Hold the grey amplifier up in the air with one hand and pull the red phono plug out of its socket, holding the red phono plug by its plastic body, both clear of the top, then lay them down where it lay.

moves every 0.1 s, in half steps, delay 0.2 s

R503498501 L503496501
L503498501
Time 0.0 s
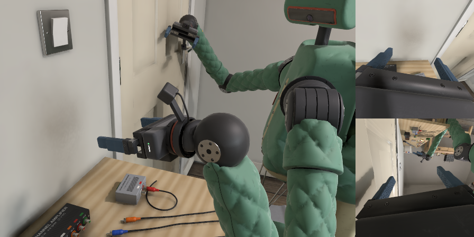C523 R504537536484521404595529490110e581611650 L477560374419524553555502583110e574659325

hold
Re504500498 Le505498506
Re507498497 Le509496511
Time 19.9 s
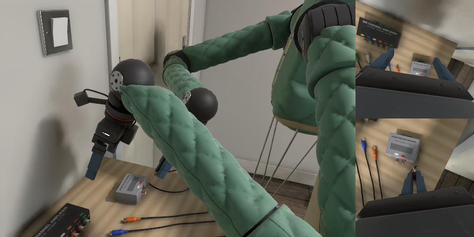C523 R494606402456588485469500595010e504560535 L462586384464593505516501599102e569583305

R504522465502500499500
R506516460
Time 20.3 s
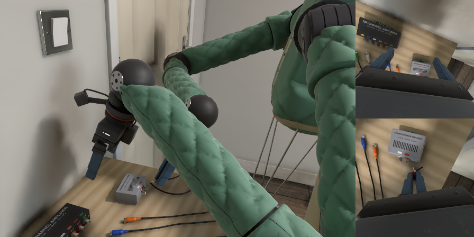C523 R494610398456589486469500595010e505561531 L462586384464593505516501599102e569583305

R502506481
R502502490498498501500
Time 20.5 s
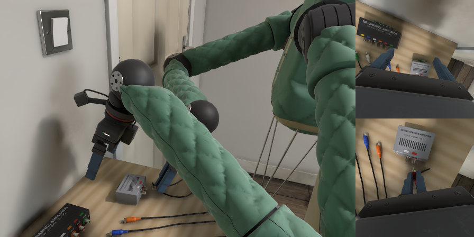C523 R495611393456589486469499595010e505562526 L462587384464593505516501599102e569583305

R504504494
hold
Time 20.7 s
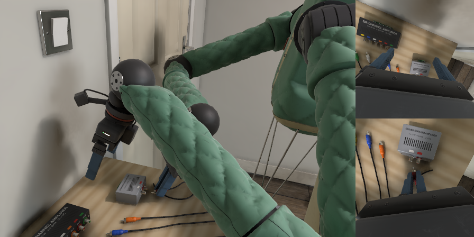C523 R495612391456589486469499595010e506563524 L462586384464593505516501599102e569583305

hold
R503498501500500500500
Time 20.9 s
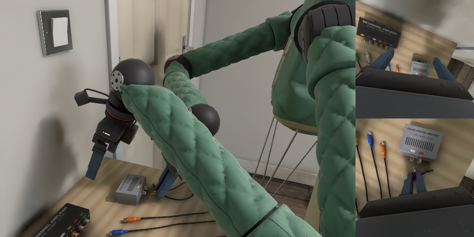C523 R495612391456589486468499595010e506562524 L462586384464593505516501599102e569583305

L501496502
hold
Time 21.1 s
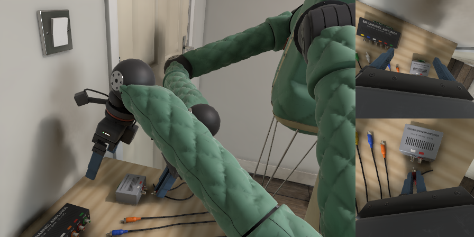C523 R495612391456589486468499595010e506562523 L462586384464593505516501599102e569583305

hold
R503496501
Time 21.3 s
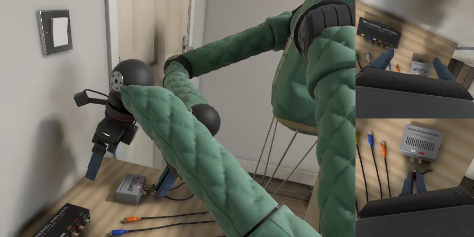C523 R495612391456589486468499595010e506562523 L462587384464593505516501599102e569583305

L503496501
hold
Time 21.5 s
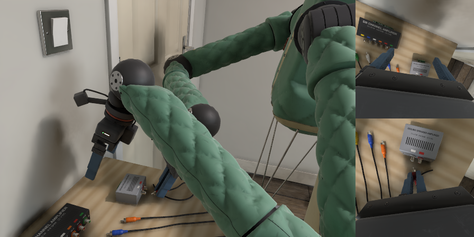C523 R495612391456589486468499595010e506562524 L462586384464593505516501599102e569583305

hold
hold
R502498504500500500519
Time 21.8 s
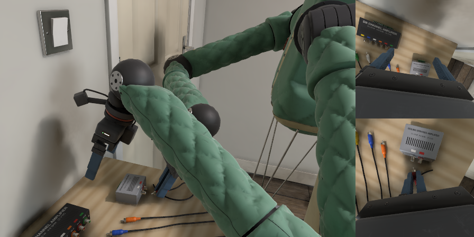C523 R495612391456589486468499595010e506562524 L462586384464593505516501599102e569583305

hold
R503496501
hold
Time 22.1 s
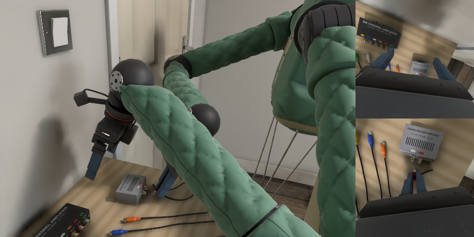C523 R495612391456589486468499595010e506562524 L462586384464593505516501599102e569583305

hold
hold
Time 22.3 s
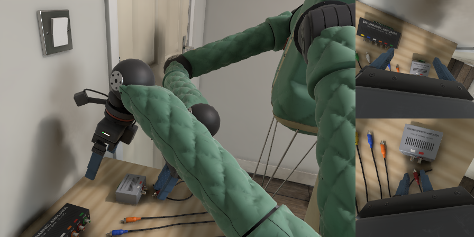C523 R495612391456589486468499595029e506562524 L462586384464593505516501599102e569583305

R504482500
R507458501499500498500
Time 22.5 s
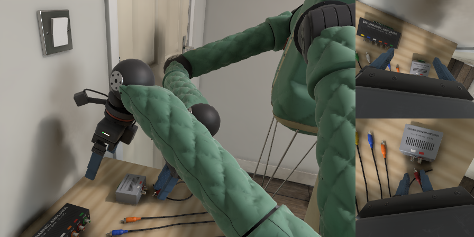C523 R495612391456589486468499595029e505562524 L462586384464593505516501599102e569583305

R515430504e493480494
R528412507e491474495
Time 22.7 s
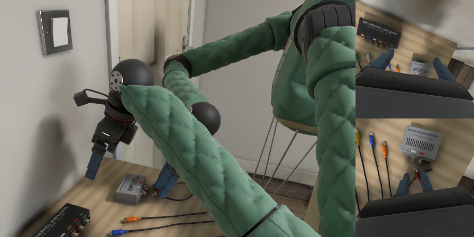C523 R495608391456589486468500595029e505560524 L462586384464593505516501599102e569583305

R533412509498500501500e491474495
R534426511
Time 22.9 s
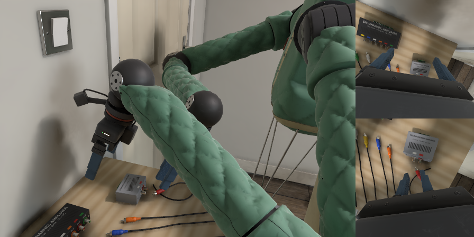C523 R497602391457589486468500595029e504559524 L462586384464593505516501599102e569583305

R526452508
R515478504
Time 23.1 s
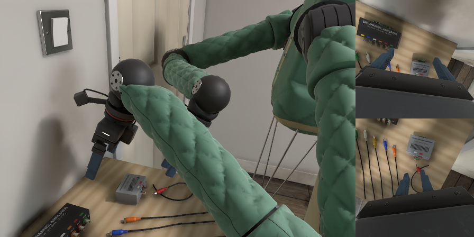C523 R501592392457589485468501595029e503555524 L462586384464593505516501599102e569583305

hold
R501498502
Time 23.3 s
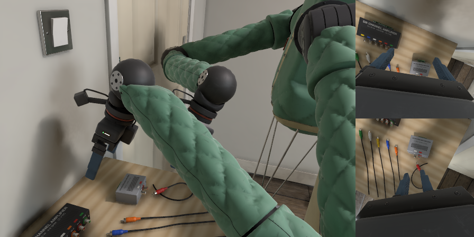C523 R503589393457589485468501595029e502554524 L462586384464593505516501599102e569583305

hold
hold
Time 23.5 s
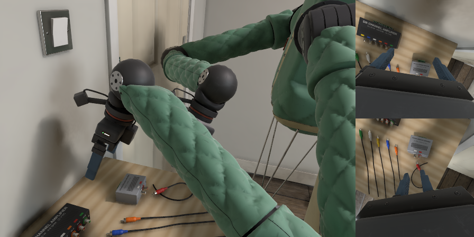C523 R503589393457589485468501595029e502554524 L462586384464593505516501599102e569583305

hold
hold
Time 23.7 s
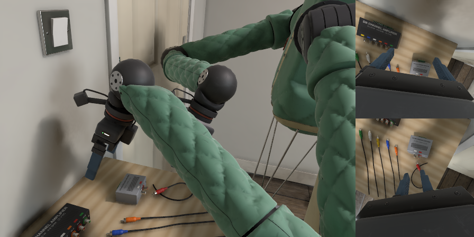C523 R503589393457589485468501595029e502554524 L462586384464593505516501599102e569583305

hold
hold
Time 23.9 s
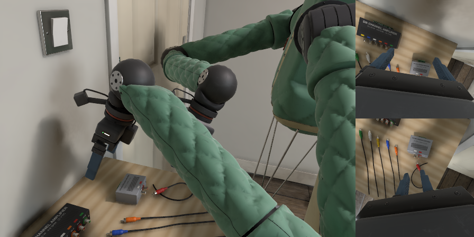C523 R503589393457589485468501595029e502554524 L462586384464593505516501599102e569583305

hold
hold
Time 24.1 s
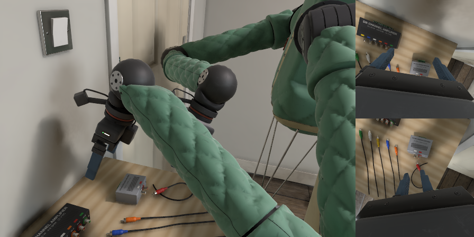C523 R503589393457589485468501595029e502554524 L462586384464593505516501599102e569583305

done
